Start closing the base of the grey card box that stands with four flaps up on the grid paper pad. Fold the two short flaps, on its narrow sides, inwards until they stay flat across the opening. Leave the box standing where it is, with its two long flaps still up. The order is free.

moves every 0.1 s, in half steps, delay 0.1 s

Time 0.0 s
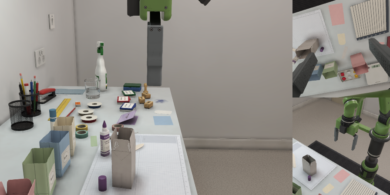C516 R505530386500600500499500400104

hold
R495508518500502500500
R485518544500504500500
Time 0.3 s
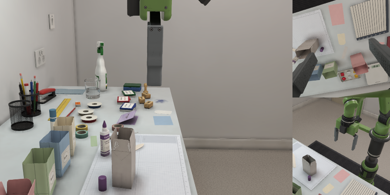C516 R505530386500600500499500400104

R478530569500506500500
R471540585500508500500
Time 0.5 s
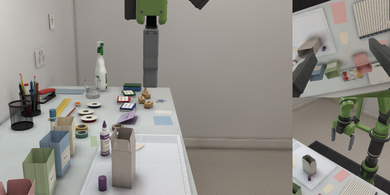C516 R504532390500600500498500400104

R470548593500510500500
R470550593500510500500
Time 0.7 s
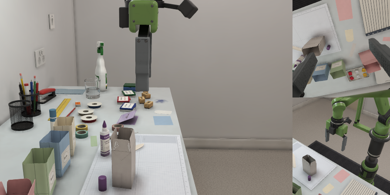C516 R500537401500600500494500400104

R470554591500508500500
R471558587502508500500
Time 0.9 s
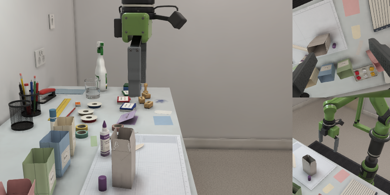C516 R497542410500600499491499400104

R471566585502510500500
R474572579502510500500
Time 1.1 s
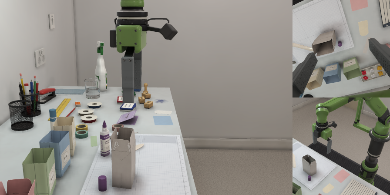C516 R494549419500600500488500401104

R477578571500508500500
R478584564500508502500
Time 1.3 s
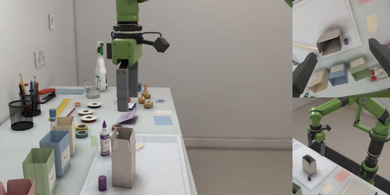C516 R492555425501600500485500401104

R482582552502508502500
R489570537502508500500
